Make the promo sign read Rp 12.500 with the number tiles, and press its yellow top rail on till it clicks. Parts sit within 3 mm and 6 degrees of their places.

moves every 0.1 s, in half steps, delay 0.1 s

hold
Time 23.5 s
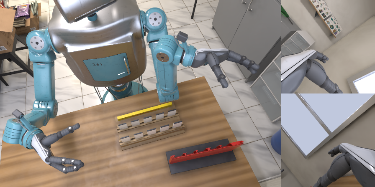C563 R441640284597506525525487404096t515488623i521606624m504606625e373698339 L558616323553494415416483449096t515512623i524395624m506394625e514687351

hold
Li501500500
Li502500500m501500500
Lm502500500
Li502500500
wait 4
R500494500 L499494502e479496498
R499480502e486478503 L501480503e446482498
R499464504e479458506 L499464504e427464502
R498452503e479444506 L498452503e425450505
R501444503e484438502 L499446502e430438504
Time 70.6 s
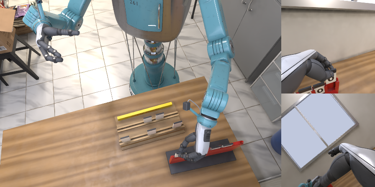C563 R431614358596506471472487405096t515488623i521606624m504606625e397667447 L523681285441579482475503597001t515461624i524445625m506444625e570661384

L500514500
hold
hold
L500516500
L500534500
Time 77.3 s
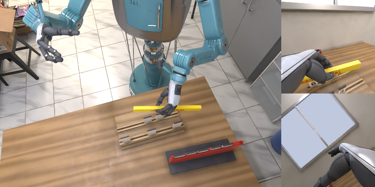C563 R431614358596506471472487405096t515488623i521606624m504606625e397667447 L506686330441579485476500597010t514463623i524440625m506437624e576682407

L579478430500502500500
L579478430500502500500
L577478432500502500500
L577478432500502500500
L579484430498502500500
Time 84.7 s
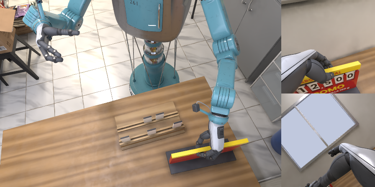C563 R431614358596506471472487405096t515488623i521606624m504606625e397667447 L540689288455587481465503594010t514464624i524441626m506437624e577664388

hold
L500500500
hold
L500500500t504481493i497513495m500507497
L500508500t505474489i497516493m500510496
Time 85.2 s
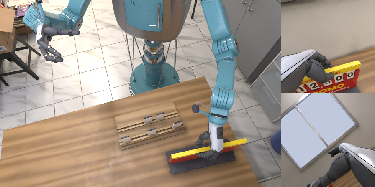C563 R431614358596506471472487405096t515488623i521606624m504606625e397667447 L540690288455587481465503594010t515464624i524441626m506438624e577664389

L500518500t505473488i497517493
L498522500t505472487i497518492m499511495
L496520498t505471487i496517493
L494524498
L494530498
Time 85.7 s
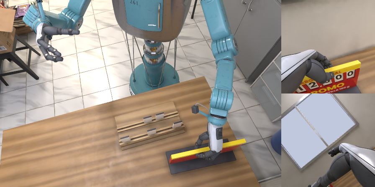C563 R431614359596506471472486405096t515488623i521606624m504606625e397667447 L540692288454587480465503594009t515464624i524442625m505439623e576665389

L494536498
L494540498t504470486m500510496
hold
hold
hold
L496528498
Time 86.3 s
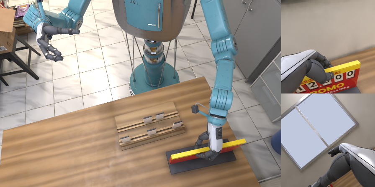C563 R431614359596506471472486405096t515488623i521606624m504606625e397667447 L540693288454586479465504594009t514464623i523441625m505439623e576666389

L496516498e504496498
L498506498
L500498500
L500494500
L500494498
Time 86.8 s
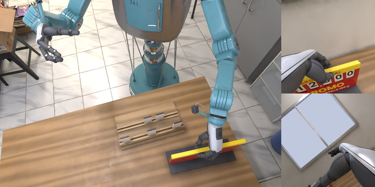C563 R431614358596506471472487405096t515488623i521606624m504606625e397667447 L540692288454587481465502594009t514464623i523441625m505438624e577665389

L500494498
hold
hold
L500494500
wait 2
L500498500t503484495i499509497m500506498
L500500500t500499500i500501500m500501500
Lt500501500i500499500m500499500
Lt500501500i500498500m500498500
Lt500501499i500498499m500497499
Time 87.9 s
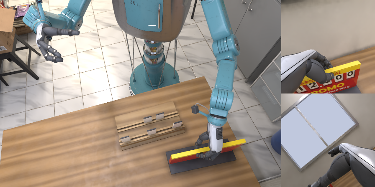C563 R431614358596506471472487405096t515488623i521606624m504606625e397667447 L540692288454587480465503594013t513467624i523440626m505437624e577664389

L500498500t500502500i500497500m500497500
L504480504t501510500i500491500m500491501
L508460508t502511500i500490500m501491501
L513442517m501494501
L521434525t501504500m501499500
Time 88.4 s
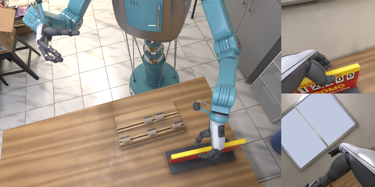C563 R431614358596506471472487405096t515488623i521606624m504606625e397667447 L541686289455587480465503594031t514476624i523431625m506428625e578663389

L540438546
L555450567i501500500
L560458575
L559466573
L545474556
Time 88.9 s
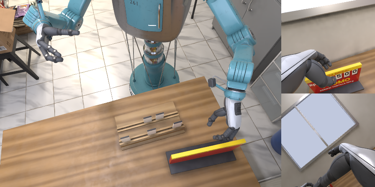C563 R431614358596506471472487405096t515488623i521606624m504606625e397667447 L553671304455587480465503593035t515478624i524429625m506428625e593661396

L530484540
L515492519
L506498506
hold
hold
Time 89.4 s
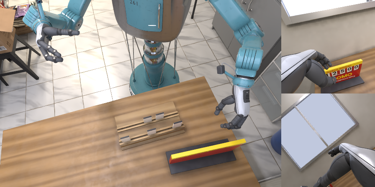C563 R431614358596506471472487405096t515488623i521606624m504606625e397667447 L559668311455587480465503594035t515478624i524429625m506428625e602659403

hold
hold
hold
hold
hold
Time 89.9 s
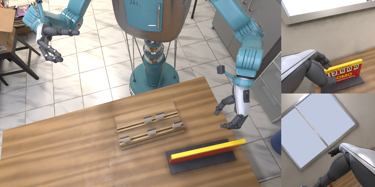C563 R431614358596506471472487405096t515488623i521606624m504606625e397667447 L559668311455587481465503594035t515478624i524429625m506428625e602659403

hold
hold
hold
hold
hold
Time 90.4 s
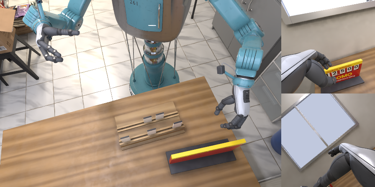C563 R431614358596506471472487405096t515488623i521606624m504606625e397667447 L559668311455587481465503594035t515478624i524429625m506428625e602659403

done
